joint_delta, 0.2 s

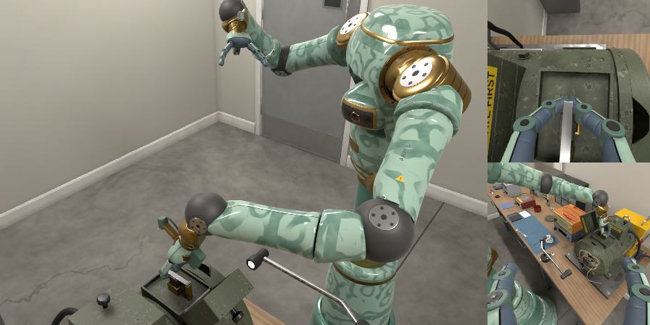R joints 45 50 -18 119 121 -80 50, 312 -96 1451, -6 90 -44, 99 11 10, 83, tips 0 -49 96, 0 49 97. L joints 46 52 -51 86 -115 62 -112, 479 250 1189, 42 -20 -89, -69 -70 -17, 0, tips 0 4 97, 0 -4 97. Torso joints 706. Camera 398 795 1736, -8 -85 -51, -100 10 -1

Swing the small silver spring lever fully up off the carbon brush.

R499501501502500501501500 L507513505519507514507500t500478484i500527477
